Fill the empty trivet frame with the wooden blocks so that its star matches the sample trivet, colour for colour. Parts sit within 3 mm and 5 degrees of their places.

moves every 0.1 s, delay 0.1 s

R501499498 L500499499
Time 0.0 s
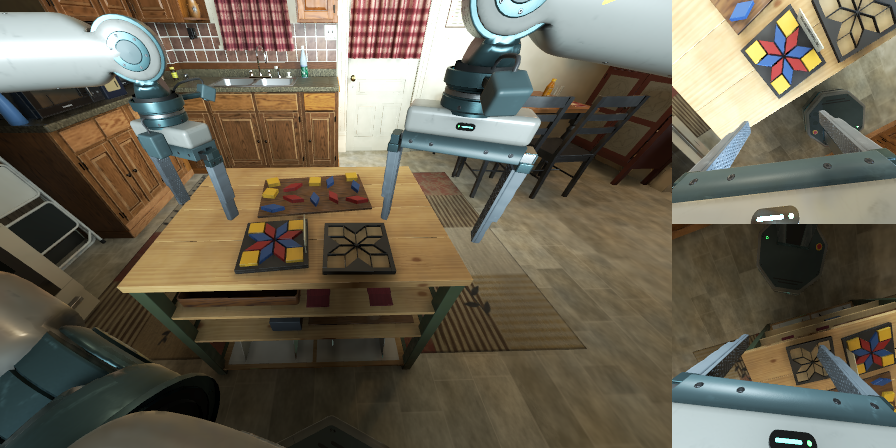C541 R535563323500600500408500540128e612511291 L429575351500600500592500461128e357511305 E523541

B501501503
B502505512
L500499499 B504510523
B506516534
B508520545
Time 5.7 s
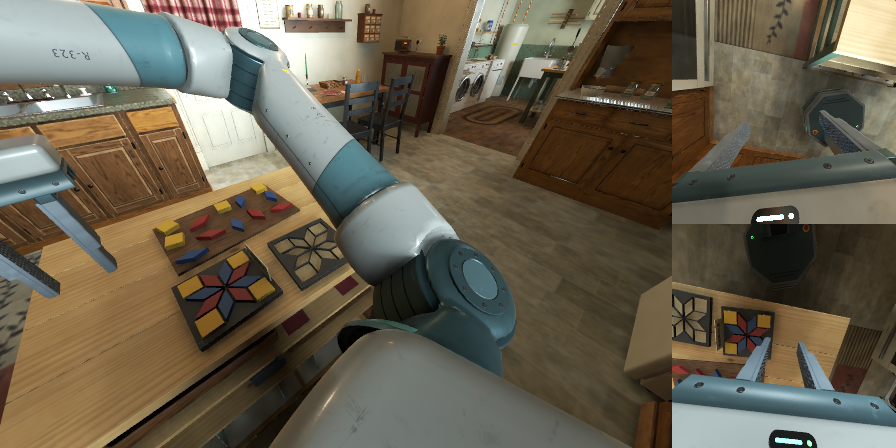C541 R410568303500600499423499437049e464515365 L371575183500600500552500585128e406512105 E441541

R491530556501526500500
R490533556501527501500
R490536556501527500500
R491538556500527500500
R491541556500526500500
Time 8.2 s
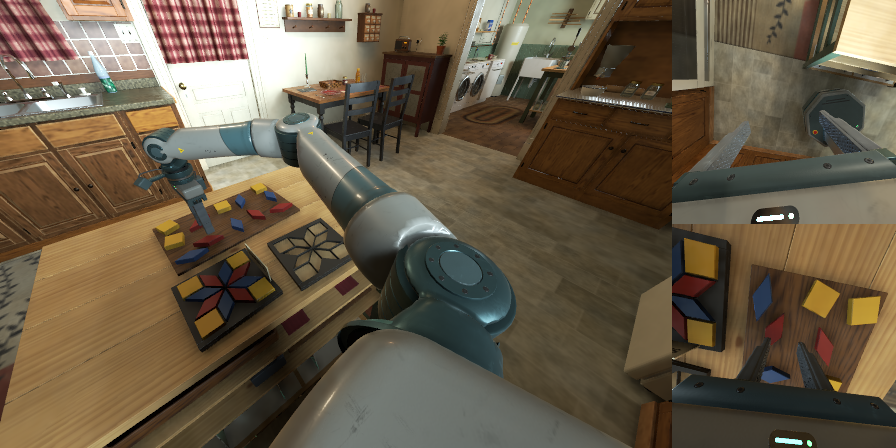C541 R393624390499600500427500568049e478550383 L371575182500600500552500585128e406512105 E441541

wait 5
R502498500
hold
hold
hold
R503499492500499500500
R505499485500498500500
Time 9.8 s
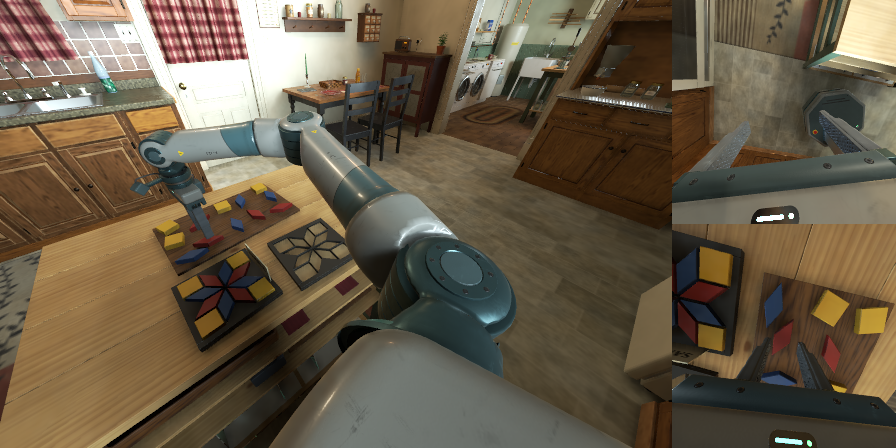C541 R395623384500600500425499566049e480549384 L371575182500600500552500585128e406512105 E441541

hold
hold
hold
R501506500
R501512499
R501518499
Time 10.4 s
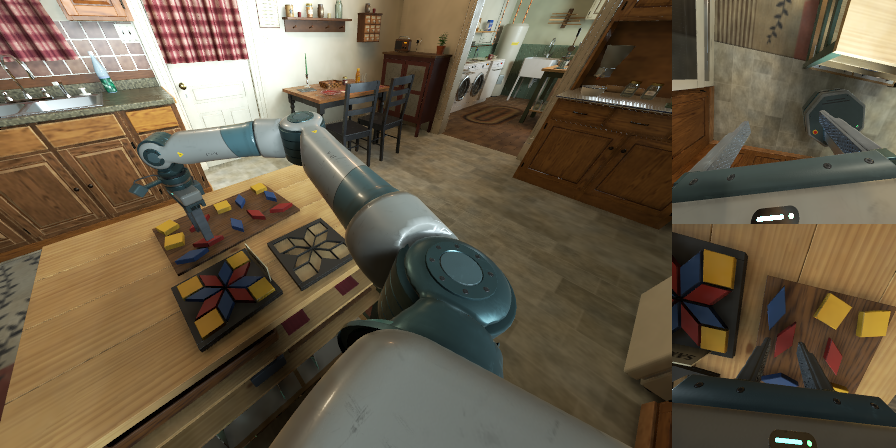C541 R395624382500600500425500566049e480549384 L371575182500600500552500585128e406512105 E441541

R501518499e497508499
R501515499e498506499
R501510500e498504499
R501506500e498504499
Re499501499
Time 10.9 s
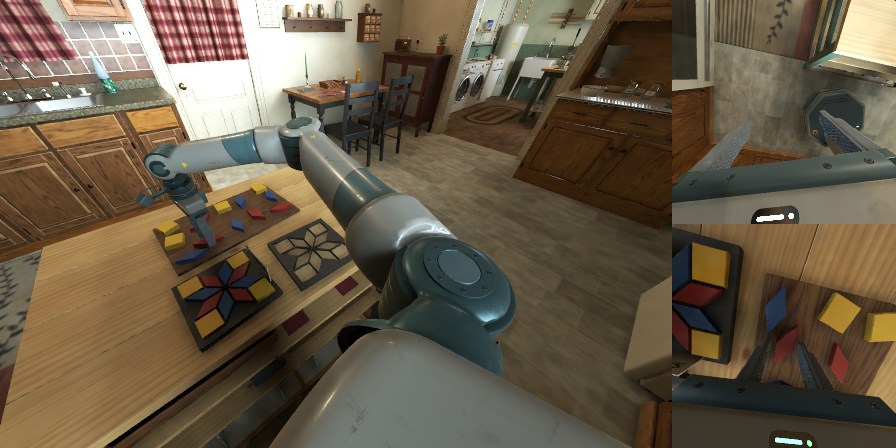C541 R395631382500600500425500566049e480552384 L371575182500600500552500585128e406512105 E441541

hold
R501499500500499500476
hold
hold
hold
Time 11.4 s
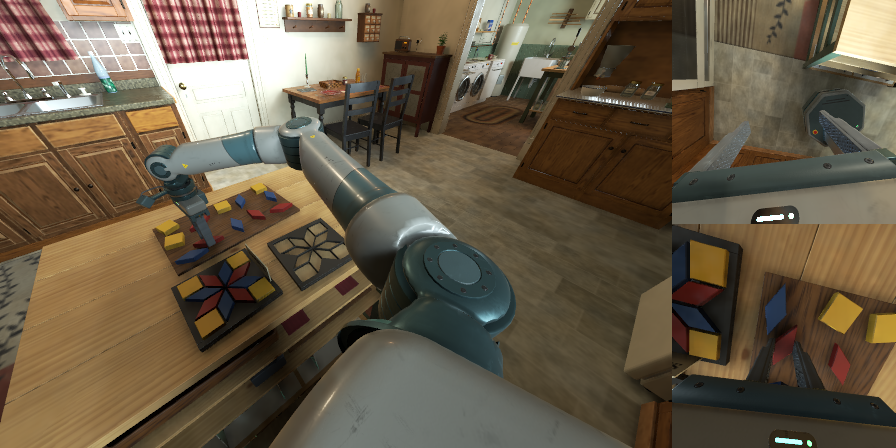C541 R395631382500600500424500565033e480552384 L371575182500600500552500585128e406512105 E441541

R501498500
R501492500
R502483500
R505472499
R509465498500499500500
R517460496500497500500
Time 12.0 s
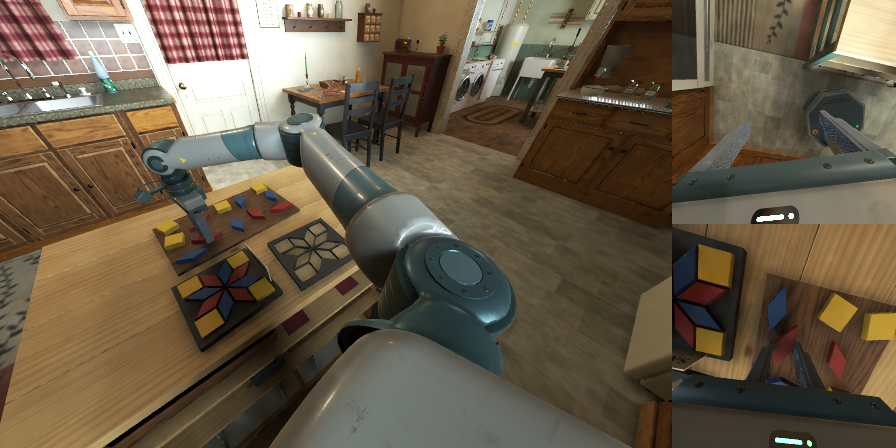C541 R396626382500600500424500565033e481550384 L371575182500600500552500585128e406512105 E441541

R526460494500494500500
R538463493500492500500
R549469490500489500500
R560477488499487499500
R567484486499486499500
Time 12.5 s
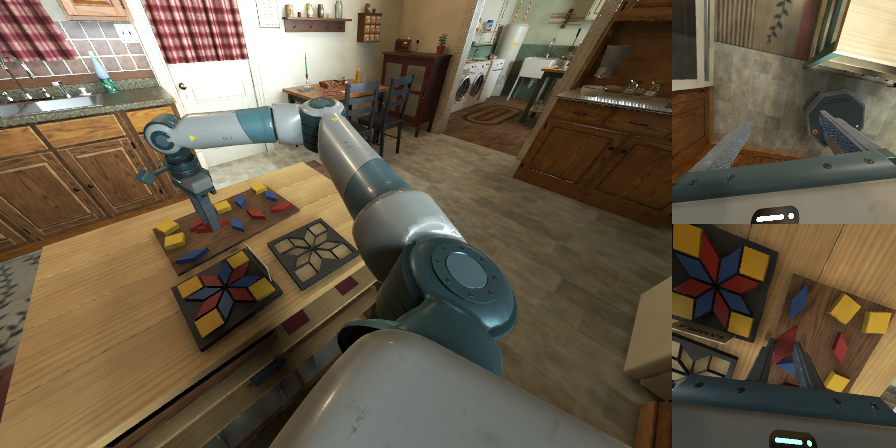C541 R408612379499600501418499558033e491543388 L371575182500600500552500585128e406512105 E441541

R571491485499485499500e562498513
R573495484499485499500e562499510
R574498484499484499500
R574501484499484499500
R574504484499484499500
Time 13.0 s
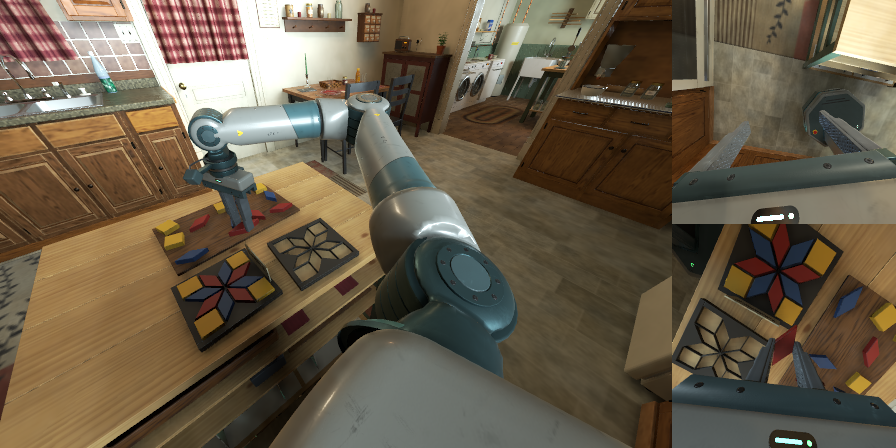C541 R435609374499600501408499540033e516542393 L371575182500600500552500585128e406512105 E441541

R573508484499484499500
R569514485499485499500
R563520486499486499500
R554525488500489499500
R544528490500491499500
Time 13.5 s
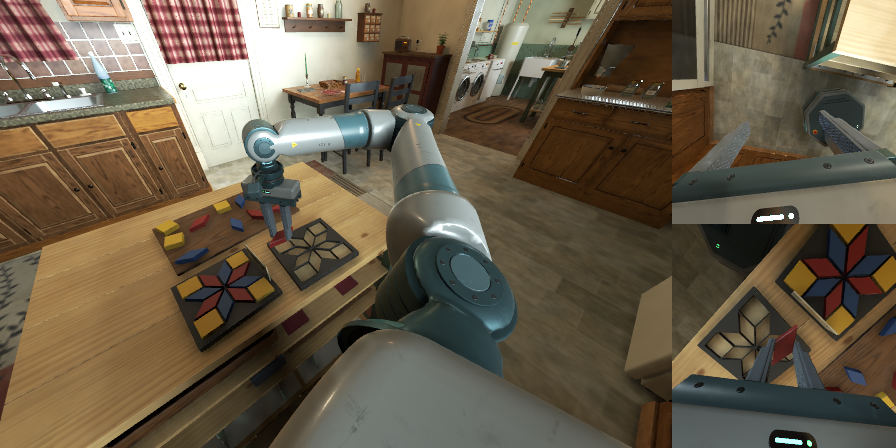C541 R461613368499600500402499520033e541548392 L371575182500600500552500585128e406512105 E441541

R532528492500493499500
R521525495e518507496
R512520497
R506514498
R503508499
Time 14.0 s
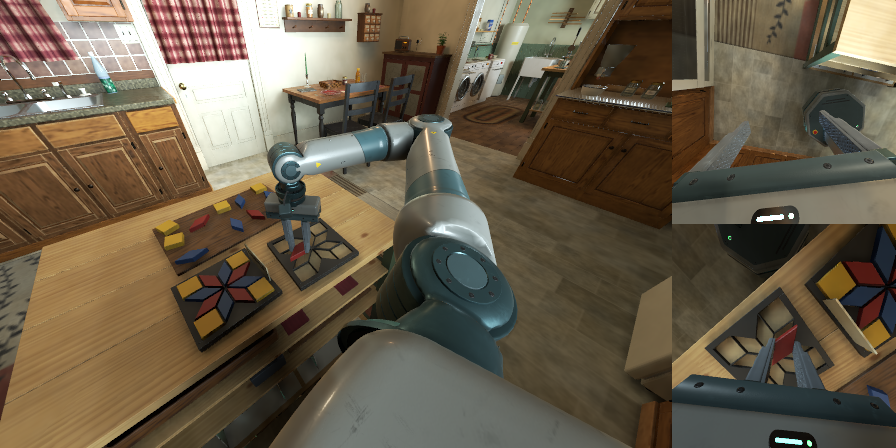C541 R472624366500600500401500513033e553552390 L371575183500600500552500585128e406512105 E441541

hold
hold
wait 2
R501503499
R502508498
R502511498
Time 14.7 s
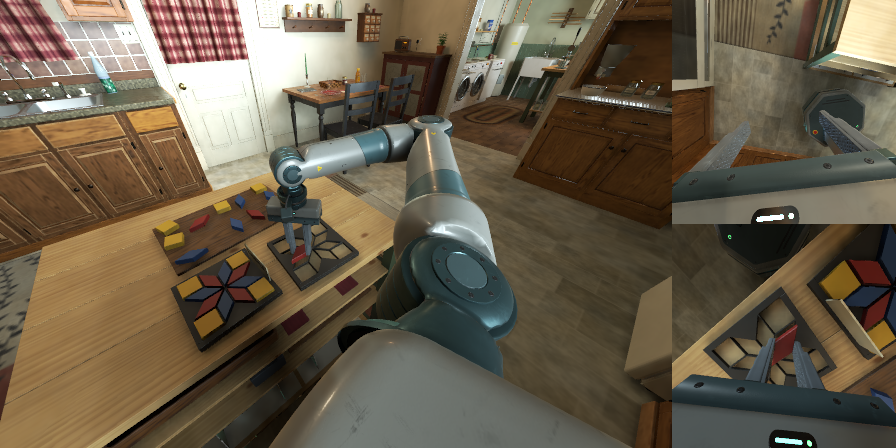C541 R472625366500600500401500513033e553553390 L371575183500600500552500585128e406512105 E441541

R502512499
R502512500
R501511500
R501508500
R500505499500500501510
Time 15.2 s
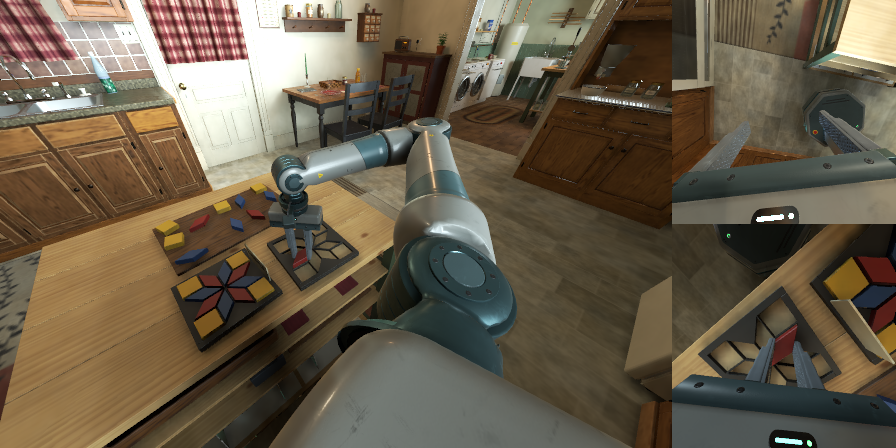C541 R473630365500600500401500513033e553554390 L371575183500600500552500585128e406512105 E441541

R501502499500500500507
hold
hold
R500498500
R500491500
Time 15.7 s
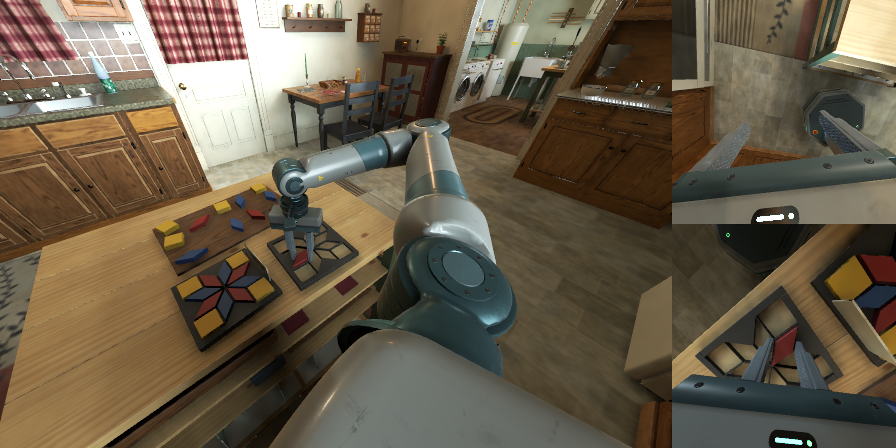C541 R473632365500600500401500513040e553555390 L371575183500600500552500585128e406512105 E441541

R500482500
R497472500
R492465501500499500500
R481462503500497500500
R470464504500495500525e468482506
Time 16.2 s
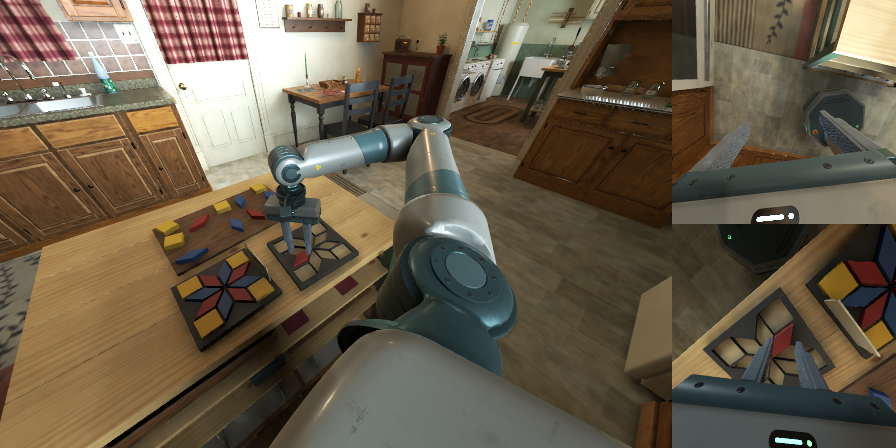C541 R471623366500600500401500512040e553553390 L371575183500600500552500585128e406512105 E441541

R457469506500492500500
R446476508500491500500
R437484510500489500500
R431491510500489500500
R428496511500488501500e430490500
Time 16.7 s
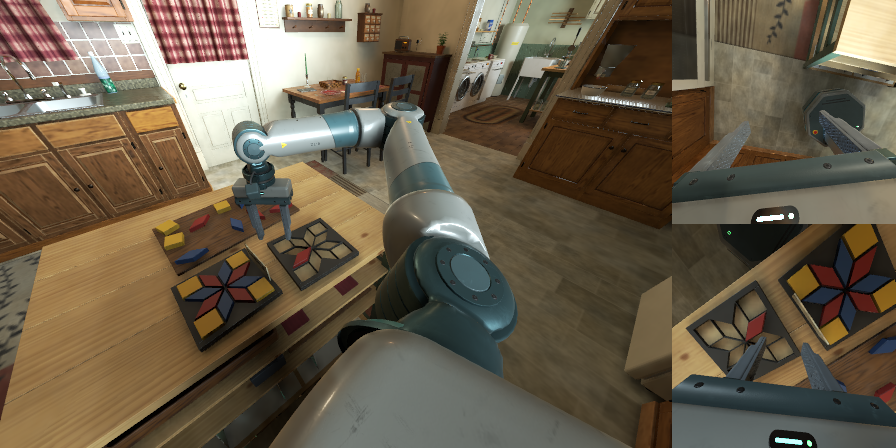C541 R452613369500600499400500501065e536546393 L371575183500600500552500585128e406511105 E441541

R426499511500488501500
R426500512501488501500
R426500512501488501500
R426500512501488501500
R426499511500488501500
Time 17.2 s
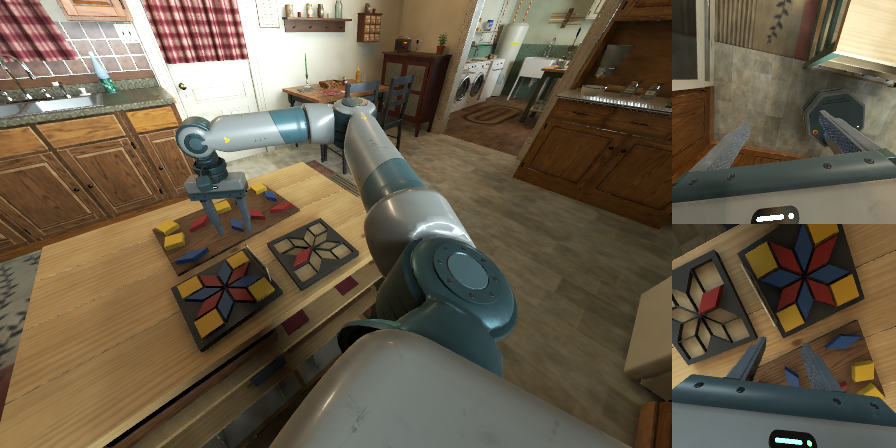C541 R423613374501600499401501485065e509544392 L371575182500600500552500585128e406512105 E441541

R426500511500488501500e432501479
R426500512501488502500e432500475
R426501512501487502500
R427502512501488501500
R430505512501488501500
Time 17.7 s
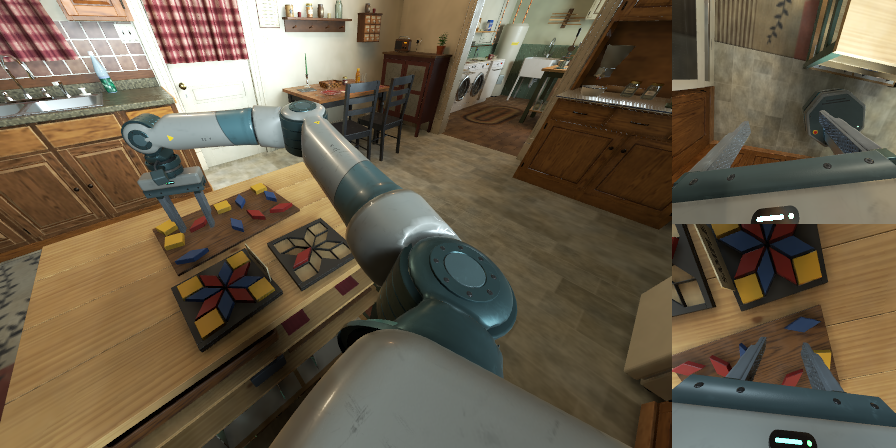C541 R394613378501600499405500468065e481544384 L371575182500600500552500585128e406512105 E441541

R434510511501489501500
R444517510502490501500
R455522508502492501500
R468523507
R480522505501497502500
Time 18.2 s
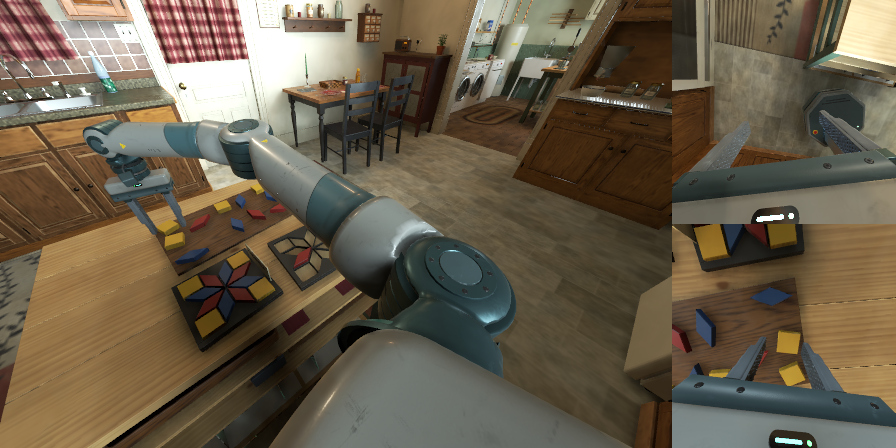C541 R370618382501600499410500456065e455548367 L371575182500600500552500585128e407512105 E441541

R490517504
R496512502501499501500
hold
hold
hold
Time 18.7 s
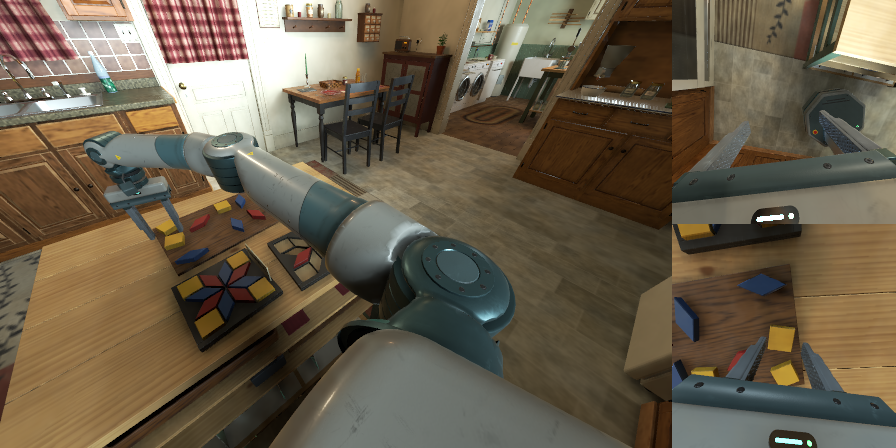C541 R366624383500600500411500454065e448553361 L371575182500600500552500585128e407512105 E441541

hold
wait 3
R503499501
hold
hold
hold
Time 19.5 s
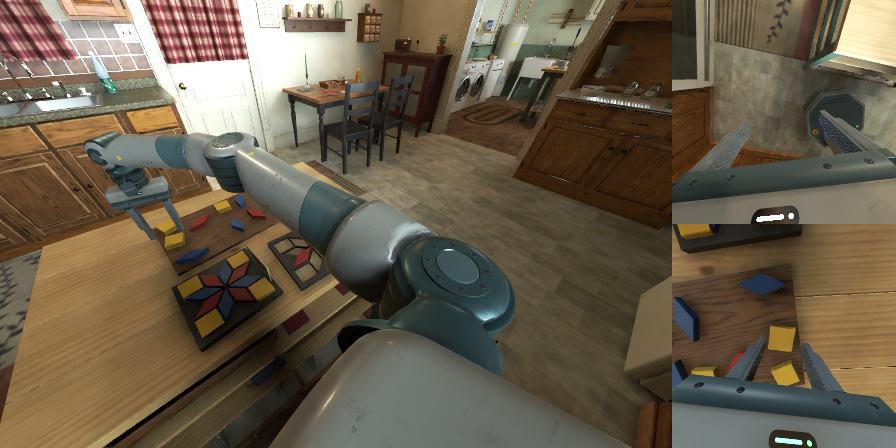C541 R366624383500600500411500454065e449553361 L371575182500600500552500585128e407512105 E441541

hold
R504502500
R506505500
R507509500
R507512500
R505514500500499500500
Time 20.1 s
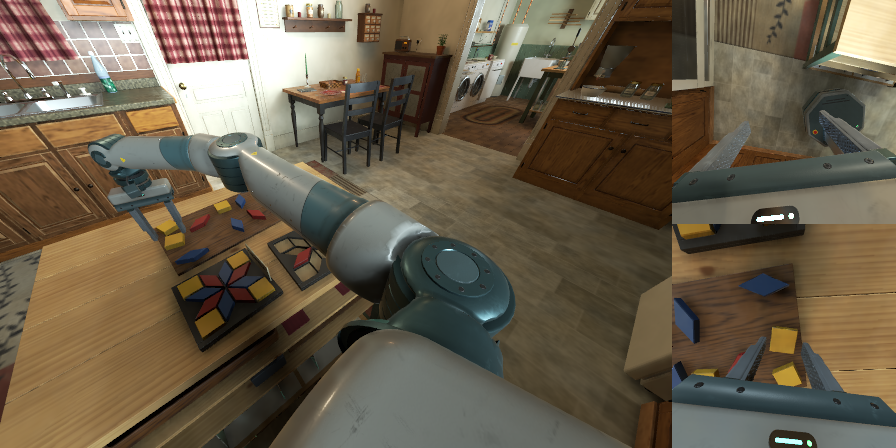C541 R367626383500600500411500454065e450554363 L371575182500600500552500585128e407512105 E441541

R504514500
R503511500
R502507500
R502504500
hold
